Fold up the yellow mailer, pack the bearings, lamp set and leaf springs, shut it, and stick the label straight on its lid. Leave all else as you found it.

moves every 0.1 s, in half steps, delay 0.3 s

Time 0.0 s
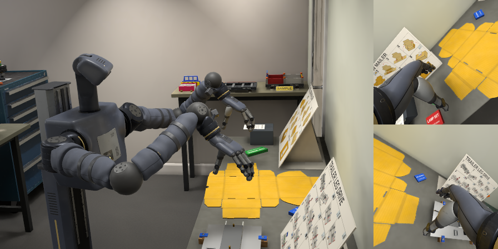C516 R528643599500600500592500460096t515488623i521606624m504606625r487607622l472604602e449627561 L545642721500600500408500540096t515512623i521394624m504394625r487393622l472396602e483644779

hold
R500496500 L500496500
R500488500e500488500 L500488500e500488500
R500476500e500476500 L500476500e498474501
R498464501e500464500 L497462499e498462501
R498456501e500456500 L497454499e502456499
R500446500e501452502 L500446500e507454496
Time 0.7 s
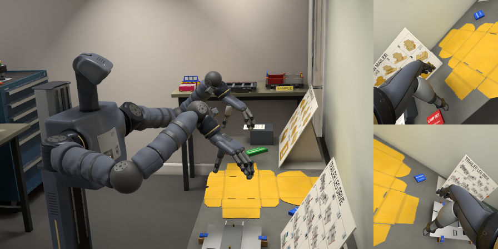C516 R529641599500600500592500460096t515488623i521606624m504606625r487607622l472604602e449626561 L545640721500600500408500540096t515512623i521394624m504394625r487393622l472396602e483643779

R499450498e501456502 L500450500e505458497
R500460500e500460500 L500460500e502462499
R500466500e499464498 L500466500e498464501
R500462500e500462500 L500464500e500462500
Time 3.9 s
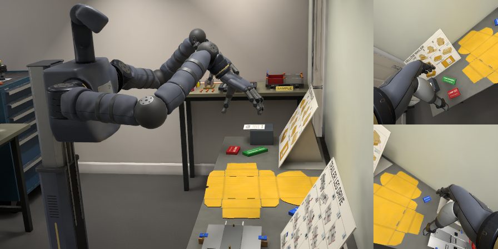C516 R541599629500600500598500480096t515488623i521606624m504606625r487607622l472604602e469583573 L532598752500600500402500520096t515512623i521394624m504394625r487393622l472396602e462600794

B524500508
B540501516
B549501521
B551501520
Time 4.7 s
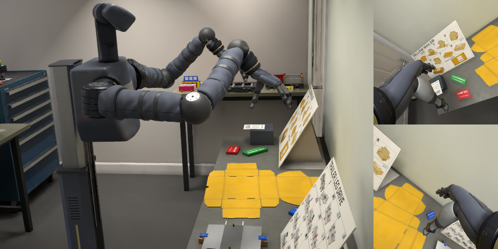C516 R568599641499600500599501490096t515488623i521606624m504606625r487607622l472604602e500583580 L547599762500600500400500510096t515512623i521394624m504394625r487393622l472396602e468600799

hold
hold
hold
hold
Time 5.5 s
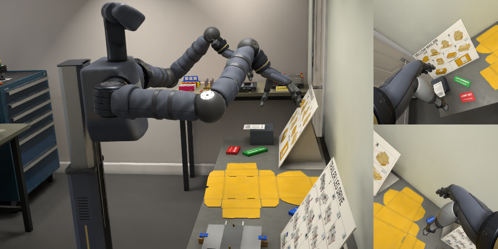C516 R574599643500600500600500492096t515488623i521606624m504606625r487607622l472604602e511583581 L550598764500600500400500508096t515512623i521394624m504394625r487393622l472396602e473600799

hold
Li499500500m500504500
Li498500500m500524497r500516501l500505502
Li496500500m501551480r500543492l502529507
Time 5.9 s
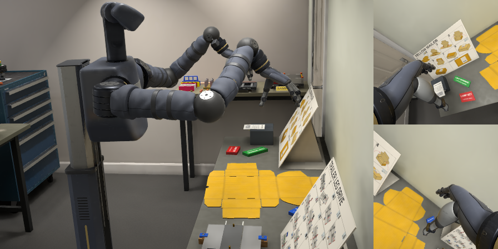C516 R574599643500600500600500492096t515488623i521606624m504606625r487607622l472604602e511583581 L550598764500600500400500508096t515512623i521394624m504394625r487393622l472396602e473600799

Li495500500m502555456r502563465l506558491
Lm502535456r503549448l507559464
Lm501513472r502523457l505534455
Lr501504479l501508467
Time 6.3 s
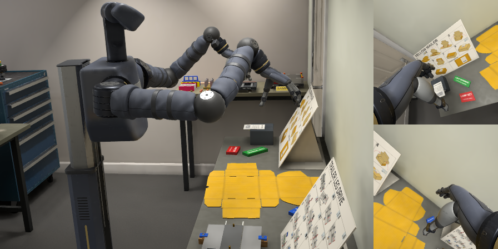C516 R574599643500600500600500492096t515488623i521606624m504606625r487607622l472604602e511583581 L550598764500600500400500508083t515512623i518395624m505432615r487424619l473413608e473600799

Lm500501495l500499486
Lr500500498
Ri499500500m500496500 Lm500500497r500499496l501500497
Ri497500500m500476497r500484501l500495502
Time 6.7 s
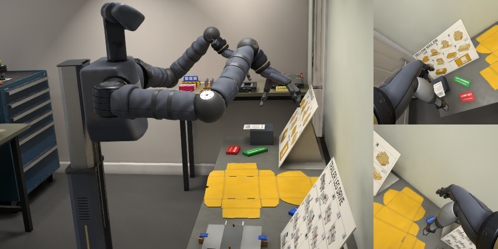C516 R574599643500600500600500492096t515488623i521606624m504606625r487607622l472604602e511583581 L550598764500600500400500508071t515512623i515396624m506456578r490460570l478461564e473600799

Ri496500500m501449480r500456492l502471507 Lr500500498l500500499
Ri495500500m502444456r502438465l506442491
Rm502465456r503451448l507441464
Rm501487472r503477457l505466455
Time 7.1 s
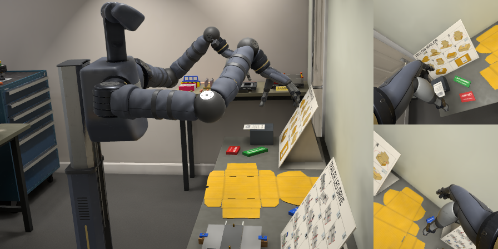C516 R574599643500600500600500492096t515488623i519606624m504591624r487598623l472601604e511583581 L550598764500600500400500508071t515512623i515396624m506456574r490460566l479461560e473600799

Rr501496479l501492467
Rm500499495l500501486
Rr500501495l500500494
hold
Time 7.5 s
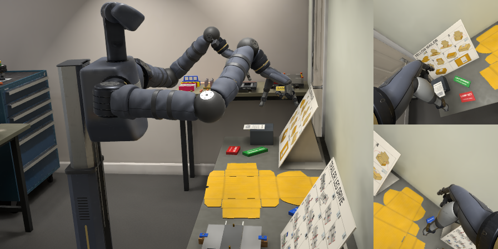C516 R574599643500600500600500492072t515488623i515605624m506544579r490539572l479538569e511583581 L550598764500600500400500508071t515512623i515396624m506456574r490460566l479461560e473600799

Rr500500498
Rr500500499
hold
hold
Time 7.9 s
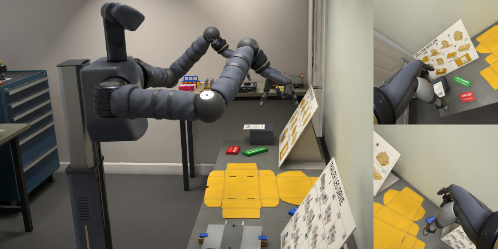C516 R574599643500600500600500492072t515488623i515605624m506544575r490540566l478539559e511583581 L550598764500600500400500508071t515512623i515396624m506456574r490460566l479461560e473600799

hold
R499502498t500501500i500498501 L501502497t500499500i500501500
R498510497500494500500t500509502i500485502 L503512489500508500500t500491501i500509501
R496522493502486499500t500511501i500483499 L506528475499518498500t500488502i500512501
R492544486502474499500t500514500i500486497 L510550454499530498500t500486500
R488564479501464497500t500512495i500490487 L516570437497542499500t500488494i500504498
R485578474502456496500t500511490i501489484 L520580428496548498500t500489489i500506490
R485582474503450498500t501512484i501491487 L521584425496550498500t501488483i500510484
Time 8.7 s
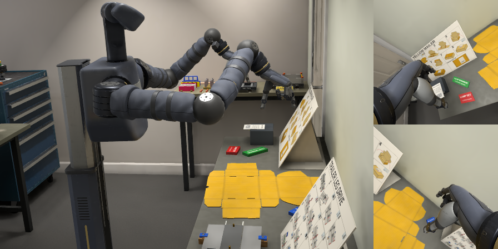C516 R574601643500600500600500497058t515495624i515592626m506544575r490540566l478539559e510585579 L551601761500600500401500514059t515505624i515406627m506456574r490460566l479461560e473601799

R485584474503448498500t501510486i501497493 L519586426496552498500t500494490i501511484
R485586474502450496500t500505492i500499499 L519584426496552498500t500494492i500503492
R484588472502450496500t499502498i500499499 L519584426496552498500i501503496
R484586472503450498500t500505499i501495499m500500498r500500498l501500499e456534465 L521584425497552495500t500495499i500503500m500500499r500500499l500500499
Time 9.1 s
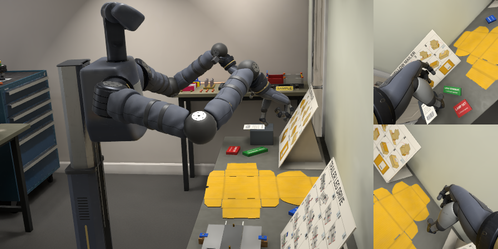C516 R571617638501600502596498528035t516511615i516577609m506544575r490540566l478539559e503596568 L555617747501600498411502546037t516489614i515417618m506456574r490460566l479461560e475611794

R484586472503450498500t500501499i500499500m500499500r499500500l501500500e463528473 L521584425497550495500t500499499i500502498m500501500l501500500
R485586474502448496500i499501500r500500501 L519584426496550498500t500495499i500504498m500500499l500500499
R485586474502448496500i499503501m500500501r500500501l500500501 L520584428496552498500t500501499i500499499m500500501l500500501
R485586474502448496500 L522584427498552497500i500499500
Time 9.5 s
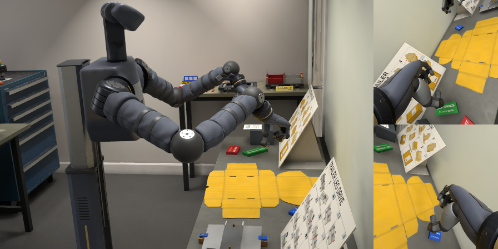C516 R567635632503600504579495561027t516517607i516575607m506544574r490540565l479539559e493605559 L559636731501600495436505577028t516483607i516423608m506456574r490460566l479461559e481622785

R485586474502448496500 L519586426498552497500
R485586474502448496500 L519584426496552498500
R484586472502448496500 L522584427495550496500
R486582476502452496500 L520580431497548495500
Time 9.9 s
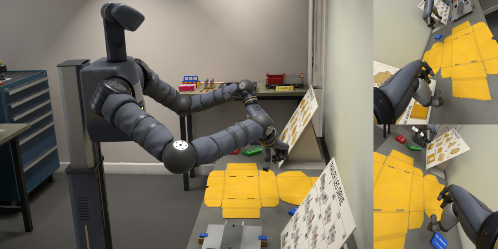C516 R564654627502600507551492586027t516518606i516577608m506543574r490540566l479539560e488612557 L564654715500600492469508595026t516482606i516424607m506456574r490460566l478461560e490629772

R491562484501470497500 L511560456498530497500
R495542496 L504538486
R498534501 L499536503
R498538501 L498540504502500499500
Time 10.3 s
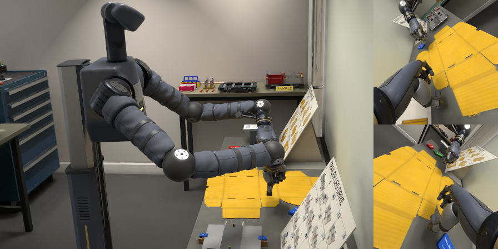C516 R561672621501599511516489598028t516518606i516577608m506544574r490540566l479539560e488620562 L568672699499599490506511599027t516482606i516424607m506456575r490460566l478461560e501632755

R500532500 L501532502
R502520499 L502520499
R500508500 L500508500
hold
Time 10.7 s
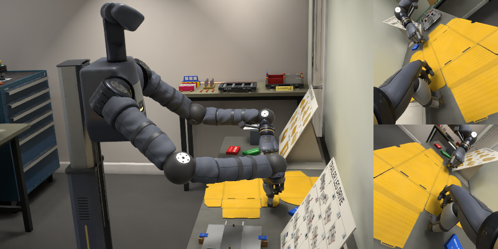C516 R560681621501599511511489599028t516518606i516577608m506544574r490540566l479539560e488623565 L569681697499599490511511599027t516482606i516424607m506456575r490460566l478461560e502633750

hold
hold
R502504499 L500502500
R502506499 L500506500
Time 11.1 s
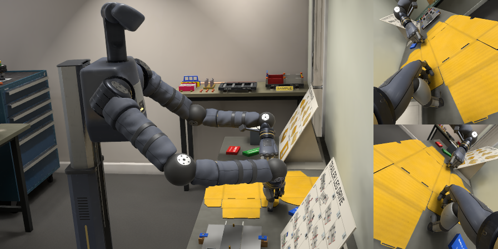C516 R560684621501599511511489599028t516518606i516577608m506544574r490540566l479539560e488624566 L569684697499599490511510599027t516482606i516424607m506456575r490460566l478461560e502633750

hold
hold
R500504500
hold
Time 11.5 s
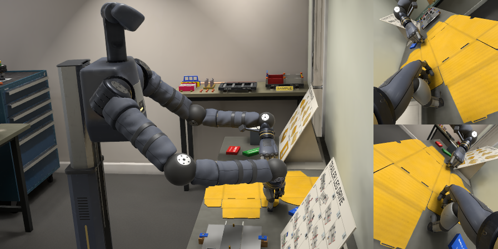C516 R561684621502599510511489599028t516518606i516577608m506544574r490540566l479539560e488624567 L569684697499599490511510599027t516482606i516424607m506456575r490460566l478461560e502634750

L501502497
R502502511 L500502488
R504502519 L500500477
R504502519 L500500479t500501500
R503500512 L499500487
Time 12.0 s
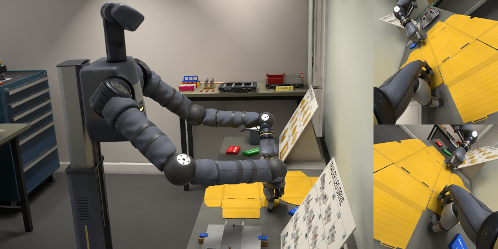C516 R561684621502599510511490599028t516518606i516577608m506544574r490540566l479539560e488624567 L569684697499600490511510599027t516482606i516424607m506456575r490460566l478461560e502634749

R501496509 L499494494
R500490507 L500490496
R500484507e504488495 L500484496
R500478507 L499478494t500498499
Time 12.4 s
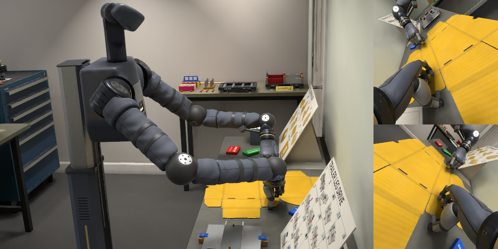C516 R561684624502600510512490599029t516516607i516577608m506544574r490540566l479539560e489624568 L569684694499600490511510599029t516484607i516424607m506456575r490460566l478461560e502634748

R501474509 L498474489
R501472513t499502499 L497472488t500497499
R501468518 L497470483
R503468524t499503499 L497470479t500496498
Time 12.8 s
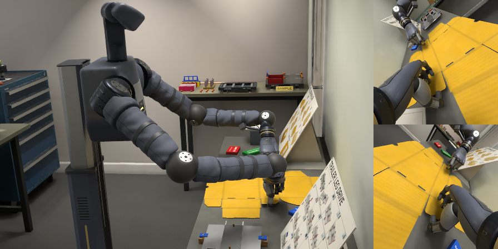C516 R561681624502599510512490599029t516516607i516577608m506544574r490540566l479539560e489623567 L569680693499600490511510599030t516485607i516424607m506456575r490460566l478461560e502633748

R504468530504498500500 L497470472494500501500t499496498
R504470535512498500500t499504499 L496472465488500503500
R504478539522500499500 L495478459479502503500
R506486543528500497500i500499500 L496486458473502505500t499499500
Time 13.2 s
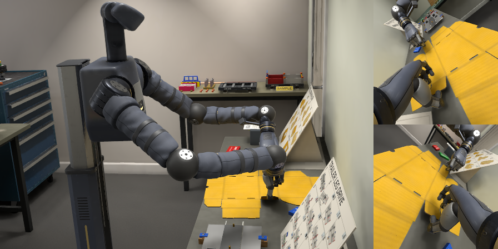C516 R561674627502599510512490599030t516516607i516577608m506544574r490540566l479539560e490621566 L569674691499599490511510599028t517483607i516424607m506456575r490460566l478461560e503632749

R506498543533500497500t500503500i500496499m500500499l500500499 L497498460468500505500t500498500i500503499m500500499l501500499
R506508538533500497500t501506499i501492498m500500497r500500497l500500498 L497508463466500506500t500495500i501507498m500500497r500499498l501500497
R505518532533500497500t501511498i502487496l501500497 L497518467466500506500t501489498i502513496r500500497
R506526529533500497500t502511497i502487495m500500497r500500497 L499524470468500505500t501489498i502514496m500500497r500500497l501500497
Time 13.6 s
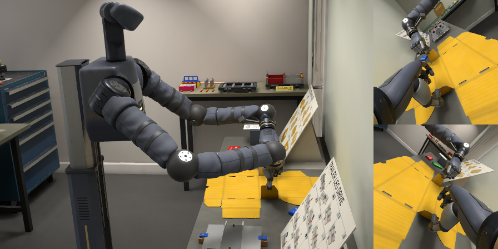C516 R562668635504597526511474596026t516519606i516576608m506544574r490540566l479539560e490622568 L567668682497597474511526596025t516480605i516424607m506456575r490460566l478461560e503633746

R505524525524500497500t501508498i501492497m500500497r500500497l501501497 L497522476478500501500t501492498i501508498m500500497r500500497l501500497
R500524521t501504500i500497500m500500497r500500497 L496524481491500501500t500496500i500504501m500500497r500500497
R499526514497500499500t500491503i499508505m500499503r500500502l500500503 L496526486503500501500t500509502i499492504m500501503r500499503l500500503
R500530512488500503500t500488504r500499503l500500503 L498530489511500498500t500513504l499499504
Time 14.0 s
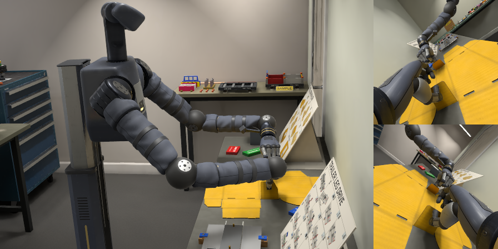C516 R564671643505588547510453587007t517531603i518563603m506544571r490540563l479539557e488630573 L567671675494588453510547587007t517469604i518437603m506456571r490460563l479461557e501637741

R501528506483500503500t500487504i499507503 L500528493517500497500t500513504m500500505
R502524503482500501500t499491502m500501502r500500502l500500502e513488499 L500524496517500497500t500509503i499498501m500499502r500500502l500500502
R501518502484500500500 L499518498515500498500
R500514500487500501500t500497501 L500514500513500499500t500503501
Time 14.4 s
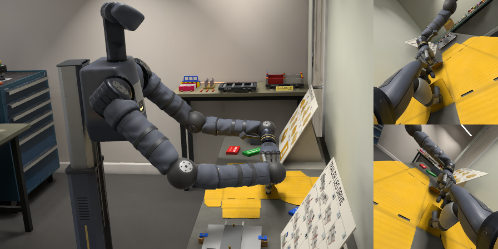C516 R563677646505590544510456589016t517525606i518568608m506543573r490540564l479539558e489632578 L566677672495590456510545589016t517475606i518432607m506457573r490459565l479460559e501638738

Rt500499500r500501501 L501508502t500501500
R500502500500500500500t501501500 L500502500t500499500
R499492498509500499500t501502500 L500494500491500501500t500498500
R501480497518500499500t500499500 L501480502482500501500t500498500i500499500
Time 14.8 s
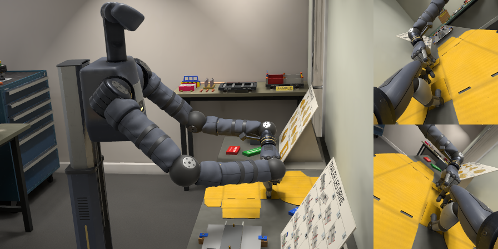C516 R564680646504594534511466593022t516519607i517570608m506544574r490540566l479539560e491630578 L567680672496594466511535593022t517481608i517431608m506457574r490460566l479461560e502638737

R499464491522500499500t500503500i500501500 L501464509479500503500t500498499
R498454485520500498500t499499500i499504500 L500452516480500502500t499502499i499496500
R495456475500500500500 L503456524500500500500t499503499
R495464468479500503500t499497500i499505500 L503464533522500499500i499496500
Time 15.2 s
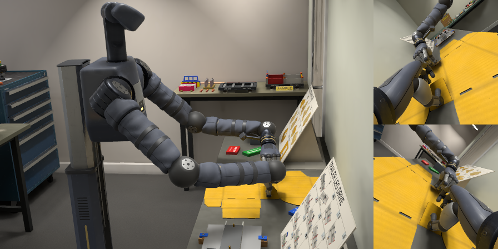C516 R564677645505591542510458590022t517520607i517570608m506544574r490540566l479539560e490631577 L567677672495591458510542590020t517479607i517430608m506456574r490460566l479461560e501638738

R496470461467500503500t500497500i500504500 L505472541535500496500t500503500i500496500
R492478458465500504500 L502480543535500496500
R473492470474500504500e491470461 L482492536524500497500t500501500
R448506482488500503500e470488457 L454504529512500497500e470510548
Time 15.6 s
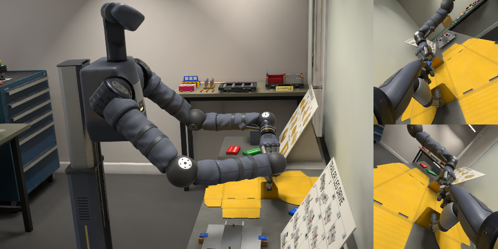C516 R563669639504593537511463592025t516519607i516575608m506544574r490540566l479539560e489628572 L567669678496593463510537592025t516481606i516426608m506456574r490460566l479461560e501637742

R413516486492500502500 L418518534509500499500
R383522483491500501500 L389522544509500499500
R367524483489498502500 L376524550509500499500
R365524484489498502500 L374524551509500499500
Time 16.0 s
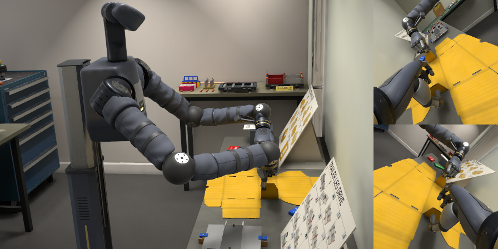C516 R555668633502598522511478597028t516518607i516577608m506544574r490540566l479539560e487622563 L561668686498598479511522597028t516483606i516424608m506456574r490460566l479461560e499635751

R367526483489500502500e417476442 L375526552512502500500
R375528485492500502500e424470450 L384528547510502501500
R421542491495500503500 L428542528
R473552497 L476552510502500499500
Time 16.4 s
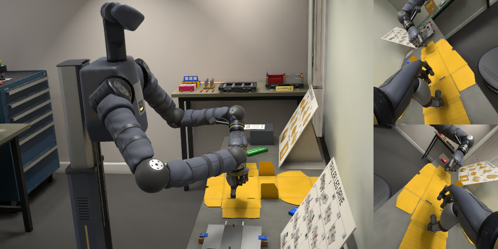C516 R527674628502599514511486598028t516518607i516577608m506544574r490540566l479539560e469621549 L535674697499599486511514598028t516483606i516423608m506456574r490460566l479461560e479640768

R502542499 L502542499
R506520499 L506520499
R500506500
Rt499500500
